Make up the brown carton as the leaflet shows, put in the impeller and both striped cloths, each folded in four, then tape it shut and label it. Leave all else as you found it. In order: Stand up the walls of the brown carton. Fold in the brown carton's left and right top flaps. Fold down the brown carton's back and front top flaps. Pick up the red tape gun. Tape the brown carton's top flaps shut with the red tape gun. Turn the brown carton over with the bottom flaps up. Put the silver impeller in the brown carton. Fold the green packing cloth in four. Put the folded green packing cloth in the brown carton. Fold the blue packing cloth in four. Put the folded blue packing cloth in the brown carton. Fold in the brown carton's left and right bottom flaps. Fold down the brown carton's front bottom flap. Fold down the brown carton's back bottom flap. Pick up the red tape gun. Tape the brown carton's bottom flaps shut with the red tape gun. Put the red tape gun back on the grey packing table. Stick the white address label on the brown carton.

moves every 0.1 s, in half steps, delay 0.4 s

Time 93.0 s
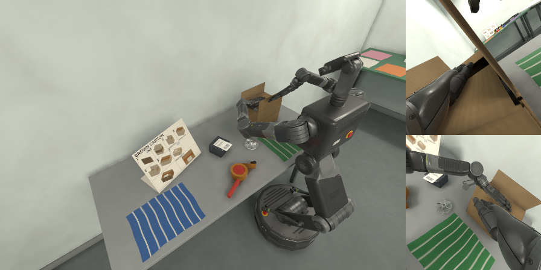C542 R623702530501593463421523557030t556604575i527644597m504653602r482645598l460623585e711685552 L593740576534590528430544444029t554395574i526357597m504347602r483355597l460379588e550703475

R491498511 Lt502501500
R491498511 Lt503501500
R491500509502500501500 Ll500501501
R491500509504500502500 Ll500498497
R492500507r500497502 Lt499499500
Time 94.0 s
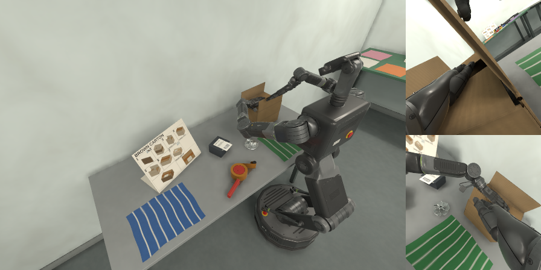C542 R620702534500594465421522557029t556604575i527644597m504652603r483643600l460623585e709685552 L593740576534590528430544444031t559397574i526357597m504347602r483355597l461380589e550703475

R491506511505500502500m500503497 Lt498499500
R493504510r499502498
Rm499503497r499502498 Lt500500499m501501502
Rm498503496r499502498
R498498499m498503495
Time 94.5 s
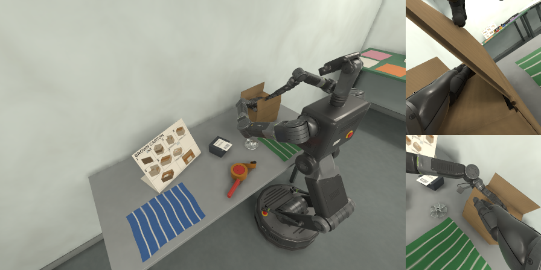C542 R618704537498595467420518557029t556604575i527644597m505651604r483643599l460623585e709686552 L593740576534590528430544444029t554396575i526357597m504347602r483355597l461379588e550702475

Rm498504495 Lm502500501
R498498499m498504494r499502498 Lt501500500m502501501
R496504505504500502500 Lt502500500
R491510509506500505500m498504494r499502497 Lm501502502
R490514513508500506500m499504493r499501498 Lm501500500
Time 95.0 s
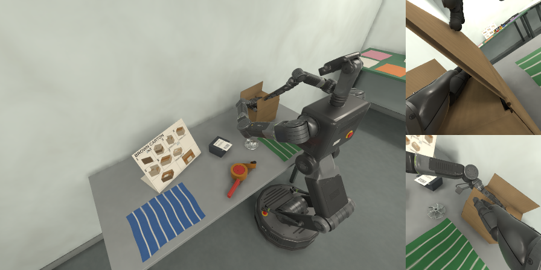C542 R617704538498595469420517557029t556604575i527644597m505652605r483645598l460623585e709687552 L593740576535590527430544444029t553396574i526357597m504346602r483355597l461379588e550702475

R490514513508502506500m499504493 Lt501500500
R491514511509502504500m499504492r500502497
R491516509507500503500r501501498 Lt501501500m501499498
R492516507507500503500m498504492r501502497 Lt499500500m501499498
R494516508505500502500m498506491 Lt499500501m501498497l500501501
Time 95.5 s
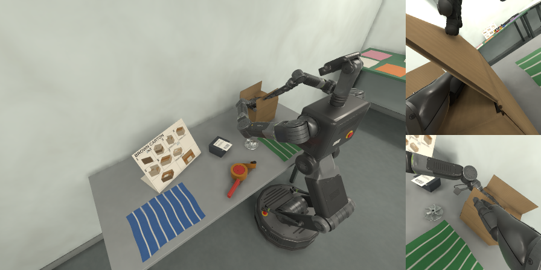C542 R616706540495596473419512558029t556604575i527644597m505652604r482644599l460623585e710688552 L593740576535590528430544444028t556396574i526357597m504349605r483355597l461379588e550703475

R494514508505500502500m498503496r500503497 Lt498499501m501498496l499498497
R494514508505500504500 Lt498499500m501498496
R496510505504502502500m497501500r499503497 Lm501498495
Rm497500501r500502498 Lt501500500m501497494
Rr500501498 Lm501497494
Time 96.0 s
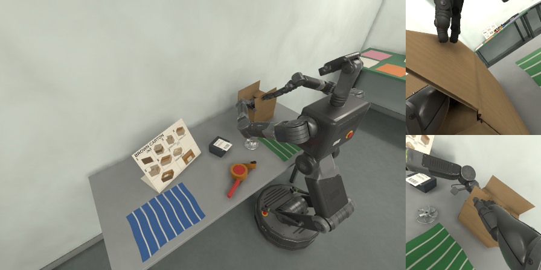C542 R614710543491597479419505558031t556604575i527644597m505656597r483643600l460623585e711690551 L593740576535590528430544444029t556396575i526357597m505349605r483355597l461380589e550703475

Rm496499501 Lm500498498
Rm496499502r500499501 Lm499500502
R502500496m496499502 Lm499502504l500498497
R507498490m496499502 L502498496t501501499
R514496484m497499502 L502496496i501500500
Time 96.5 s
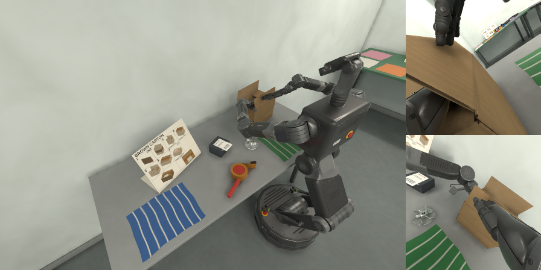C542 R614711544489598482419501558031t556604575i527644597m505656597r482646596l460623585e712691550 L593741576535590527430544444030t555396575i526356597m505345599r483355597l460379588e550702475

R515494481 Lm500501501
R516492479 L501494498t504501499
R514490478m499500500 L502492496t501500500
R518490480498500499500m502499501 L504492495500502500500t507502499m499501501
R520488485496498498500 L509494491500506500500t505501500i499500500
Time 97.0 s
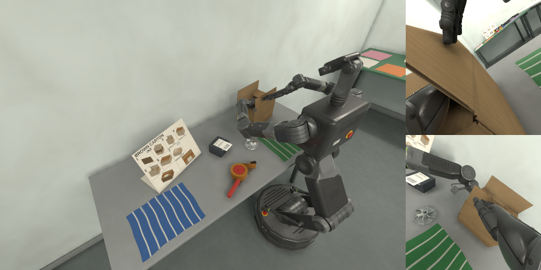C542 R615711542489598482419502559030t556604575i527644597m503654601r482645597l460623585e713691550 L593740576535590528430544444030t554396574i527356597m505346601r483355597l461380588e550703475

R525490489495496496500 L512496488500510500500m499501501
R524490491494496495500m501500500 L513498486500512500500t500499500
R524490491494496495500 L512500488499514502500t497499500m499501501
R524488491494496495500 L513500486499514502500t498499500
R524490491494496495500 L513498486499514502500t497499500
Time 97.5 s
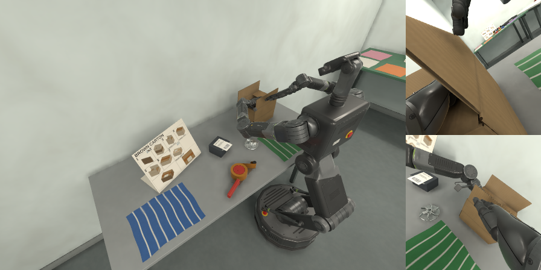C542 R620709538490598480419504558030t556604575i527644597m504653602r482645597l460623585e716690549 L594739575536590527429545446031t559397574i527356597m504346601r483355597l461380588e550702475

R524490491495496496500 L513500486499512502500t496498500
R524490491495496496500 L513500486499512502500t499500500m501502502
R524488491494496495500 L513500486499512502500
R523490493494498495500e523484497 L513500486499514502500t501501500m502502502
R523490493494498495500 L513500486499514502500t498499500m502502503e504490511
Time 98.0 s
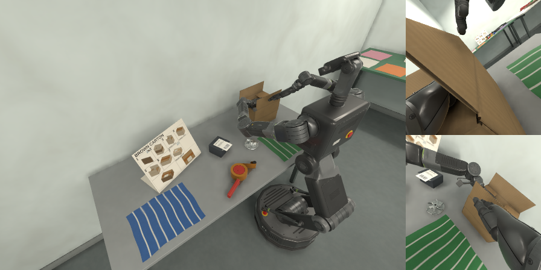C542 R626707536495597475417510555030t556604575i527644597m504653602r482645597l460623585e720688549 L597739572538590522423544454029t555395574i526356597m503346601r483355597l461380588e551702476

R524490491494496495500 L515500487499514502500t497499500
R524488491493496497500 L513498486499512502500t498500500
R523490493495496496500 L513498486499512502500t501501500
R523490493495496496500 L514500484501512503500t503502500
R524490491494496495500 L515500485501514503500t504502500
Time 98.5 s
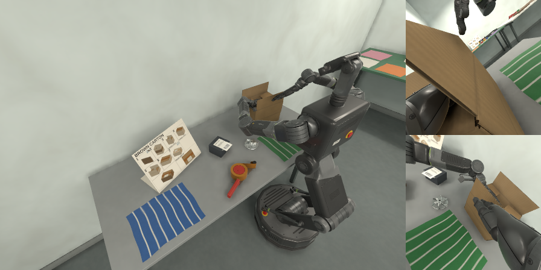C542 R632705535499595470416516552030t556604575i527644597m504653602r482645597l460623585e725684548 L600740569539590518418543462029t554395574i526356597m504346601r483355597l461379588e553701478

R524490491494498495500 L515500485499514502500t505502500
R519492493495498496500 L512500488499510502500t506502500m501501501
Lt507502500
L500500496500502500500t498499501
Lt496499501
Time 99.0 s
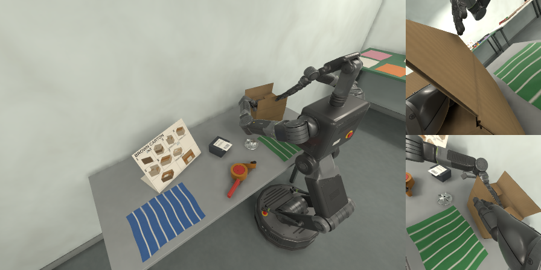C542 R638703533503594465415521549030t556604575i527644597m504653602r482645597l460623585e729682546 L604740566539591513414542471030t555397574i526356597m504347603r483355597l461379588e554700480

Lt497499500l500501501
Ll499498497
R512510497 Lt499499500m499501501
R531532499502502501500 L499498497
R547548499503504503500 Lt500500501
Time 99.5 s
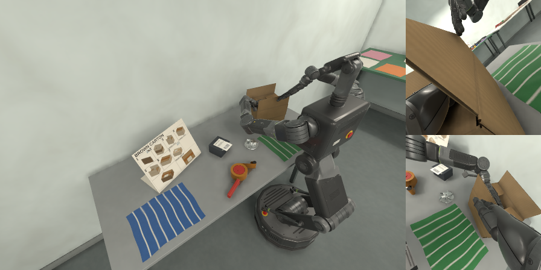C542 R640702533505593464415523548030t556604575i527644597m504653602r482645597l460623585e731682546 L605740565540591512413542474030t555396575i526356597m505347602r483355597l461380589e555700481

R554554498505504504500
R554554498505504504500 Lt501500500l500498497
R553554500505502502500 Lt499499499
R539550502504502502500
R517544506 Lt498499500
R500538509
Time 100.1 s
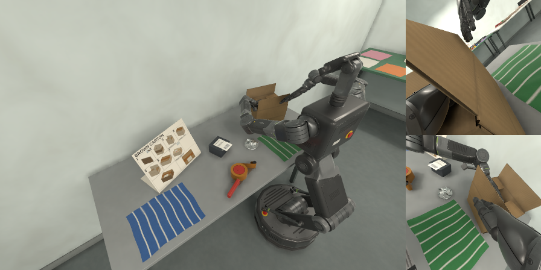C542 R648710533503594465416521550030t556604575i527644597m504653602r482645597l460623585e743681538 L605740565540591512413541474030t555396575i526356597m504347602r483355597l460379588e555700481

R495536511
R495528511
R496514509
R495502511 Lt502501500
R497496512
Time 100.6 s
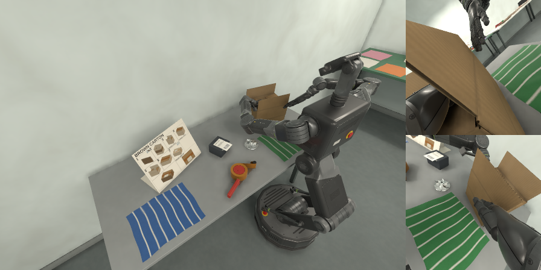C542 R655722535501594467416519551030t556604575i527644597m504653602r482645597l460623585e753677529 L605740565540591512413541474029t555396574i526356597m504347602r483355597l461380588e555700481

R498496514
R498496514l500499501
R498498514
R496498514
R496498514l499501500
